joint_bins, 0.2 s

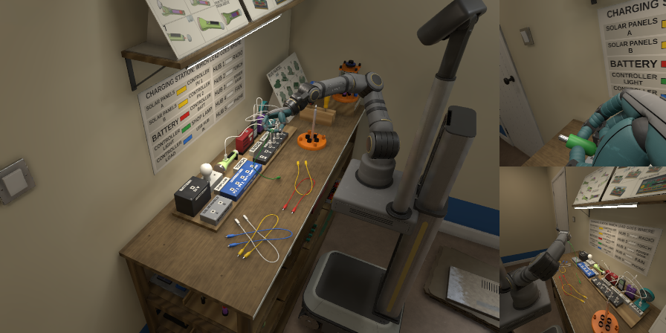R joints 65 60 114 119 131 -27 -117, 410 262 369, -21 81 -54, 96 28 5, 1, tips 14 29 91, 16 46 92, 5 38 52. Torso joints 573. Base. Camera -6 1222 1002, 37 -71 -60, -89 -46 0

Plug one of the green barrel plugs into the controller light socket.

128 119 122 126 122 118 118 1 128 128 128 128 128 128 128 128 128 128 128 128 128
